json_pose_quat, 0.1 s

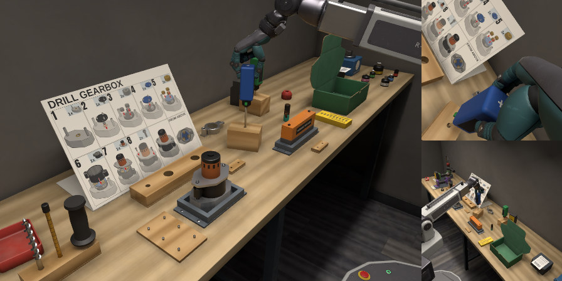R 697 -33 252, -2 -1 -100, 99 10 -2, 36, tips 14 19 122, 22 70 123, 6 70 123, -8 29 64, -17 31 57. Base. Camera 470 971 575, 29 -83 -48, -95 -32 -1
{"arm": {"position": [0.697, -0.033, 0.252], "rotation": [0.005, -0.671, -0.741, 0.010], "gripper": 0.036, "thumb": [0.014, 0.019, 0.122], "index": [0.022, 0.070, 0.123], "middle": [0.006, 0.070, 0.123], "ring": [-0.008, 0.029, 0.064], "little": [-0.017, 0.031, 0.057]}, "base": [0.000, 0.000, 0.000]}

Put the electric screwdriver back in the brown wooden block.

{"arm": {"position": [0.697, -0.033, 0.228], "gripper": 0.021, "thumb": [0.019, 0.060, 0.105], "index": [0.020, 0.048, 0.117], "middle": [0.005, 0.050, 0.114], "ring": [-0.008, 0.029, 0.062], "little": [-0.016, 0.031, 0.058]}}
